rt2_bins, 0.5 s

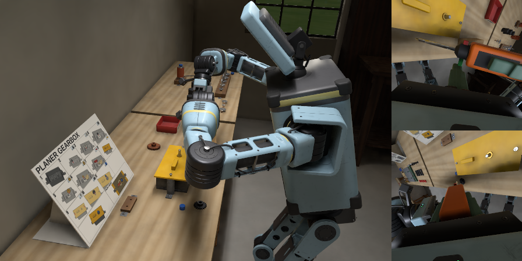R 403 -36 283, 0 64 -77, 0 -77 -64, 42. L 362 7 241, 0 -64 -77, -1 -77 64, 0. Base. Camera 231 1200 815, 13 -89 -44, -99 -16 4

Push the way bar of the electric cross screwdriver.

0 128 128 128 128 128 128 181 137 128 128 128 128 128 255 128 128 128
